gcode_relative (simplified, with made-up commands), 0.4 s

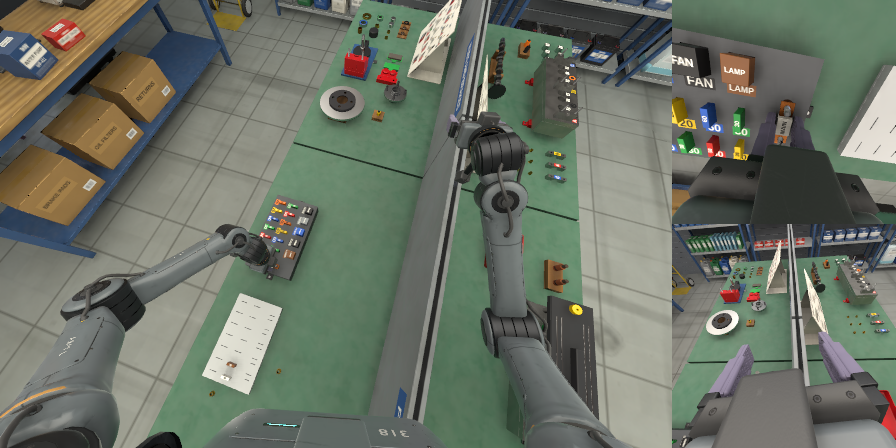R 684 -314 511, 85 -19 -49, -16 -98 9, 94. L 388 266 65, 0 0 -100, -96 27 0, 25. Base. Camera 216 3 973, 36 2 -93, 6 -100 0

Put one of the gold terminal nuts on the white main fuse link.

T2 G91 G1 X-0.3 Y0.2 Z12.6
